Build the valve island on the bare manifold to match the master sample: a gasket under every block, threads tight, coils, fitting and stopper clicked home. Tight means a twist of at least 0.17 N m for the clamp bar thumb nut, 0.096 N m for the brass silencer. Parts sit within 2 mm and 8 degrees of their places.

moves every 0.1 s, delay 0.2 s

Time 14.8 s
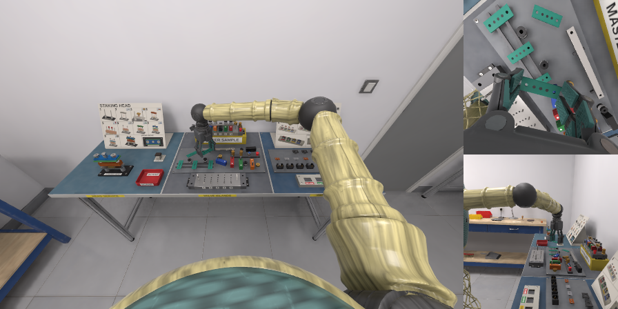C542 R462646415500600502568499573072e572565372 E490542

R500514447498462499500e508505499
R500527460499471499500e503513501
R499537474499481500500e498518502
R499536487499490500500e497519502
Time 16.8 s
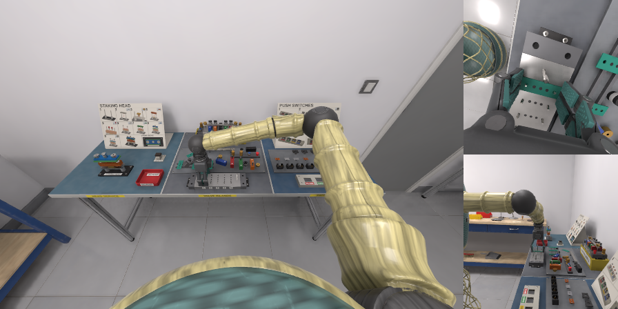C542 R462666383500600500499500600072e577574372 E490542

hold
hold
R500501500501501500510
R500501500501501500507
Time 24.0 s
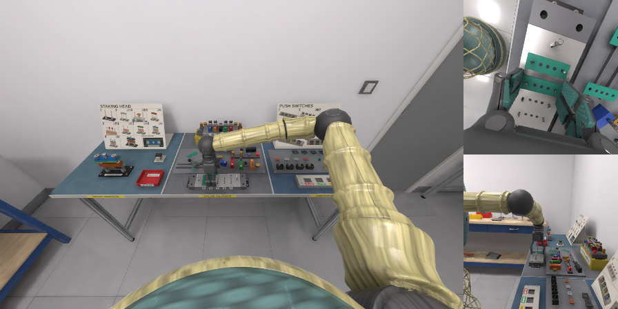C542 R472667384500600500499500600072e587575370 E490542

R500501500500500500510
R500501500500500500507
hold
hold
R500493499
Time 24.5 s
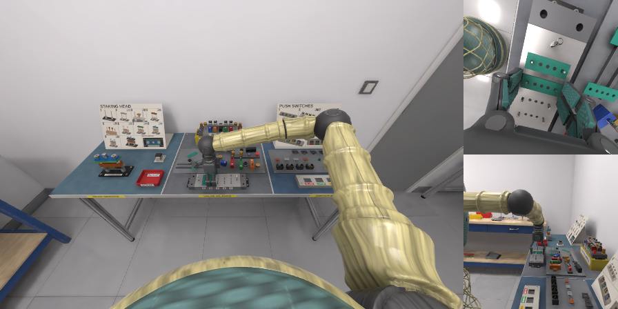C542 R472668384500600500499500600075e587576370 E490542

R500483499e502492499
R495472504e498490500
R487465513e490487502
R477469524500500500503e477487505
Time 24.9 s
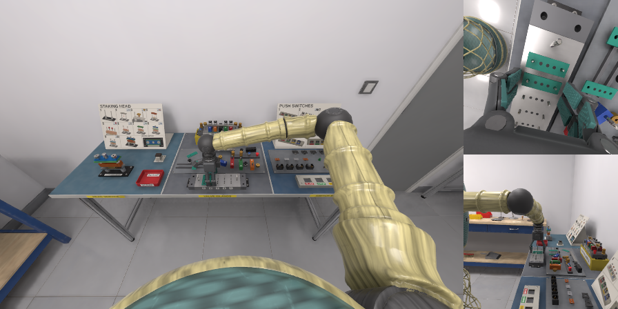C542 R472664383500600500499500600079e587574370 E490542

R467483534e466493507
R461496540e458501508
R460503542e454509508
R463511539e456511506
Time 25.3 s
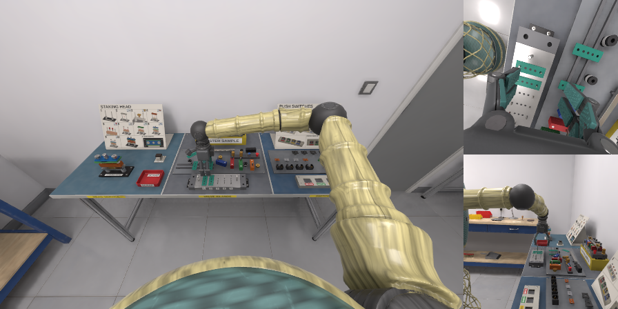C542 R463653393500600500499500600082e578569372 E490542

R467522535e456517505
R476528526e467521503
R487527514
R496520505
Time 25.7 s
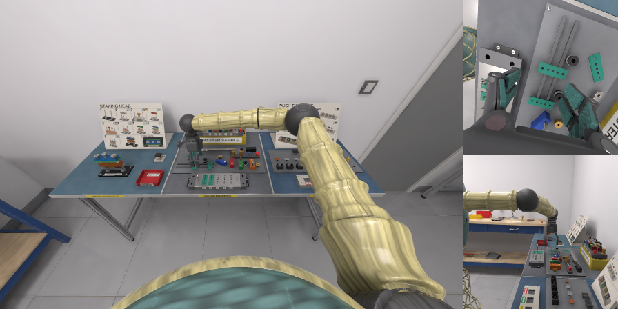C542 R449656408500600499499501600082e559574374 E490542

R499508501
hold
hold
hold
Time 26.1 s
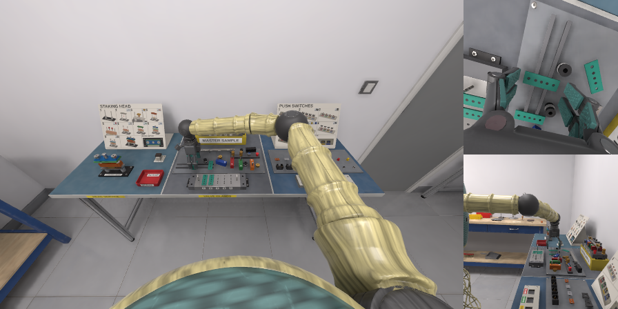C542 R443666414500600500499500600082e553579375 E490542

R500506500
R500511500
R500513500
R500509500
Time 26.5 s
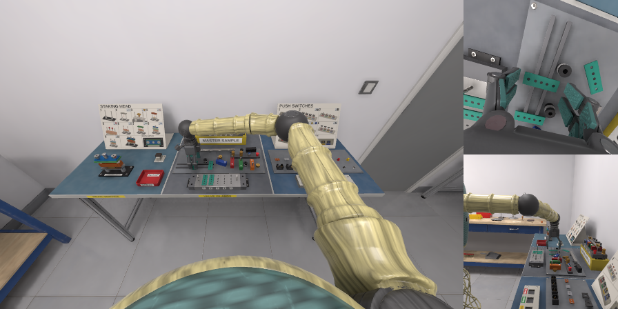C542 R443666414500600500499500600082e553579375 E490542

R500505499e500506500
hold
hold
hold
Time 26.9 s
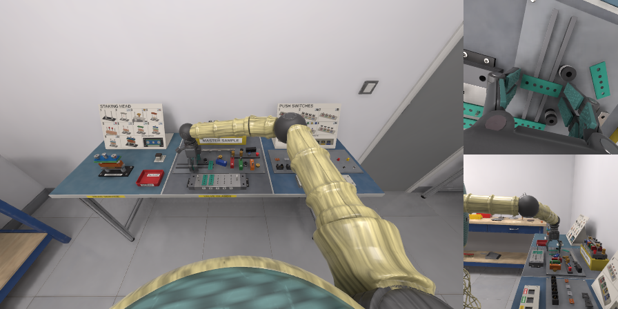C542 R443670414500600500499500600082e553582375 E490542

R500500500500500500486
hold
hold
hold
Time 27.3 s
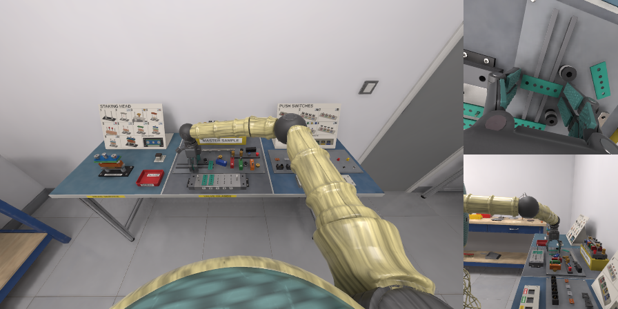C542 R444671414500600500499500600074e553582375 E490542

hold
R500500500500500500495
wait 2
R500490499
R503481497
R515478488e519487500
R528483477e536490498
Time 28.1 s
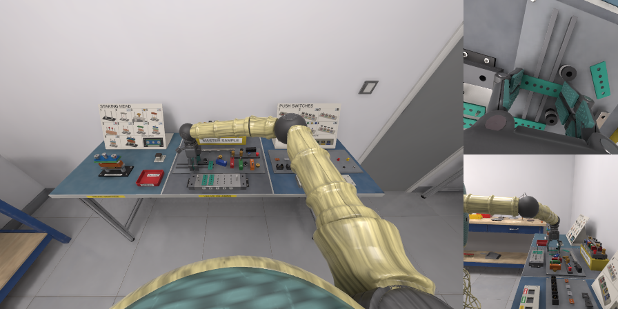C542 R444669414500600500499500600072e554581374 E490542

R538491470e545490496
R542498466e547492494
R542499466e547493492
R542500466e544497491
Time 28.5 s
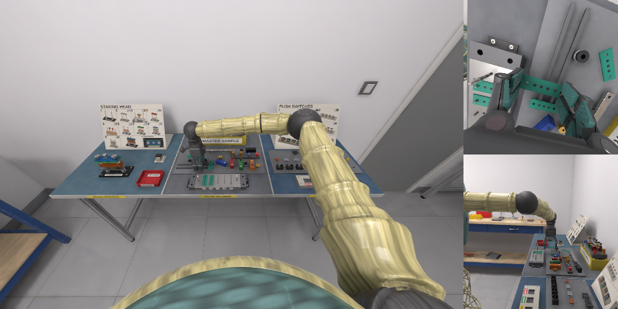C542 R454663405499600501499499600072e567576374 E490542

R541501467499500499500e542498490
R537501470e539496489
R528504477e529498491
R519505485e518501494
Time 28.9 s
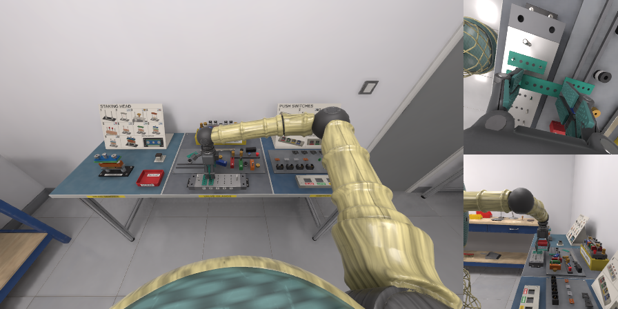C542 R472662391499600501499499600072e587574370 E490542

R509502493e509499497
Re503500499
hold
hold
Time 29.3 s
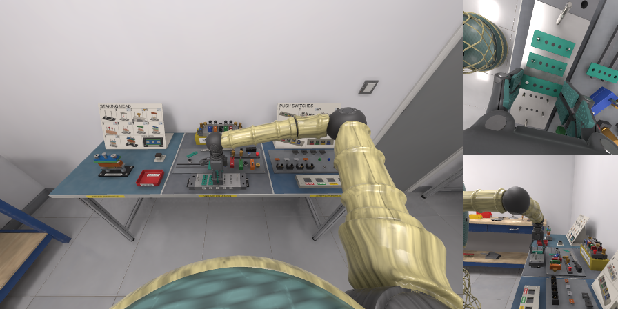C542 R481663384500600500499500600072e596573367 E490542

hold
R499502500
R498504500
R498505500
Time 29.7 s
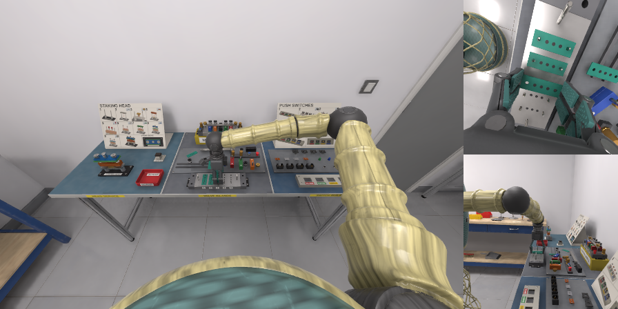C542 R481662384500600500499500600072e596572367 E490542

R499505500
R500505500
R500505500
R500505500
